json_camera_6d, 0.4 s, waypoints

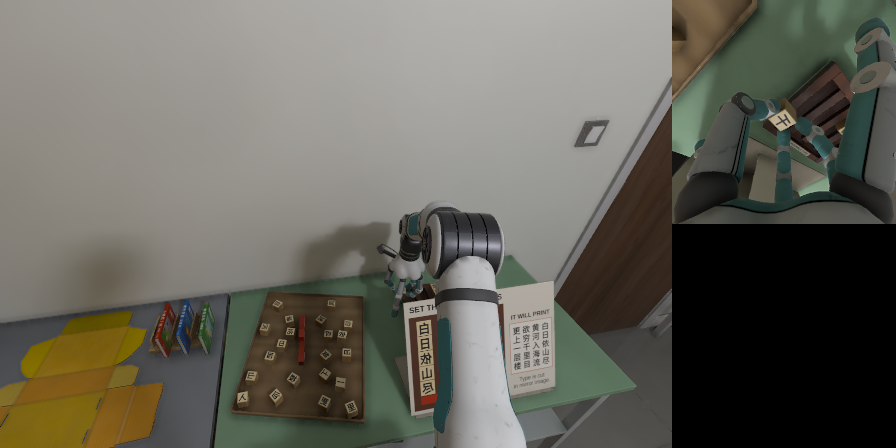R 215 213 1020, -1 81 59, 100 5 -6, 28, tips 0 -21 146, 102 -33 137, 13 18 146, -13 18 147, -107 -35 135. Base. Camera 876, 0 -81 -58
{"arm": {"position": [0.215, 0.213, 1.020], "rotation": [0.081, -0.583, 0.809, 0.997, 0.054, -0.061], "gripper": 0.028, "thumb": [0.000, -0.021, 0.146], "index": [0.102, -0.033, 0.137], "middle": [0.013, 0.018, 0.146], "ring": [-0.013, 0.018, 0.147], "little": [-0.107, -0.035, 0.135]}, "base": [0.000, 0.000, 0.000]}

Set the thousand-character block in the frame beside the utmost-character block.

{"arm": {"position": [0.323, 0.208, 1.034], "rotation": [-0.051, -0.585, 0.809, 0.999, -0.028, 0.043], "gripper": 0.013, "thumb": [0.000, -0.018, 0.145], "index": [0.101, -0.033, 0.138], "middle": [0.013, 0.016, 0.145], "ring": [-0.012, 0.015, 0.146], "little": [-0.107, -0.035, 0.135]}, "base": [0.000, 0.000, 0.000]}
